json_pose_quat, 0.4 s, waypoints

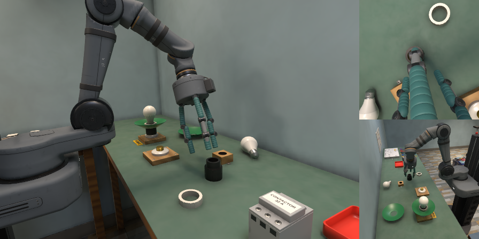R 482 -126 83, -1 -40 -92, -98 -16 8, 66. Camera 173 -582 281, 45 87 -21, 88 -47 -6
{"arm": {"position": [0.482, -0.126, 0.083], "rotation": [0.161, 0.752, -0.627, 0.128], "gripper": 0.066}}

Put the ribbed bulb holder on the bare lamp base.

{"arm": {"position": [0.484, -0.160, 0.044], "rotation": [0.012, 0.792, -0.610, 0.011]}}
